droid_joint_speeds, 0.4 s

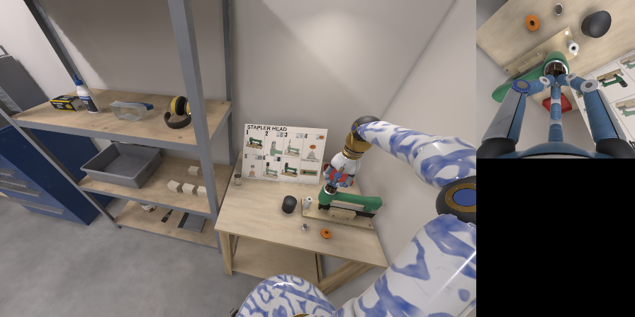R joints 38 33 48 86 -25 72 -23, 553 -48 209, 0 0 -100, 81 59 0, 6, tips 0 -10 146, 9 6 146, -10 6 146. Torso joints 461. Head 18 42. Camera 20 177 732, 71 23 -67, 31 -95 0

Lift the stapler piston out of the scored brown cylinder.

[-0.02, -0.09, 0.03, -0.23, 0.08, 0.28, -0.07, 0.98, 0.000, 0.000, 0.000, 0.000, 0.000, 0.000, 0.000, 0.000, 0.000, 0.000, 0.00, 0.00]
